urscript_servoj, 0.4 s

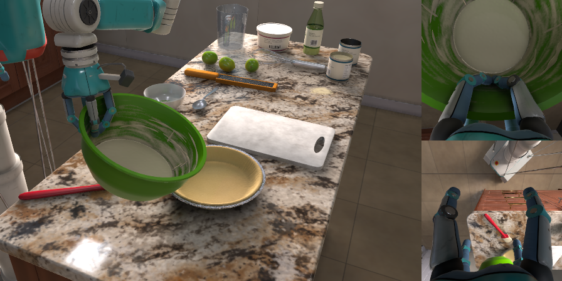R joints 90 16 -64 95 90 -99 6, 352 44 231, 0 0 -100, 0 100 0, 126, tips 0 -73 123, 72 0 123, 0 72 123, -72 0 123. L joints 62 48 -45 92 -111 100 51, 529 257 178, 14 2 -99, 99 4 14, 2, tips 0 8 122, 8 0 120, 0 -8 122, -7 0 122. Torso joints 577. Camera 1230 194 598, -77 33 -54, 38 93 3
servoj([1.5699, 0.2814, -1.1153, 1.6613, 1.5762, -1.7265, 0.1070]) # right
rq_move(0) # right
set_thumb([0.000, -0.073, 0.123]) # right
set_index([0.072, 0.000, 0.123]) # right
set_middle([0.000, 0.072, 0.123]) # right
set_ring([-0.072, 0.000, 0.123]) # right
servoj([1.0828, 0.8348, -0.7914, 1.6039, -1.9363, 1.7527, 0.8822]) # left
rq_move(251) # left
set_thumb([0.000, 0.008, 0.122]) # left
set_index([0.008, 0.000, 0.120]) # left
set_middle([0.000, -0.008, 0.122]) # left
set_ring([-0.007, 0.000, 0.122]) # left
set_torso([0.577])

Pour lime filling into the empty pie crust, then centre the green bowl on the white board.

servoj([1.5697, 0.2819, -1.1150, 1.6639, 1.5765, -1.7266, 0.1089]) # right
servoj([1.0979, 0.8196, -0.7337, 1.4773, -1.8823, 1.7454, 1.0501]) # left
rq_move(255) # left
set_thumb([-0.001, -0.013, 0.106]) # left
set_index([-0.009, 0.000, 0.110]) # left
set_middle([-0.004, 0.023, 0.096]) # left
set_ring([0.024, 0.000, 0.094]) # left
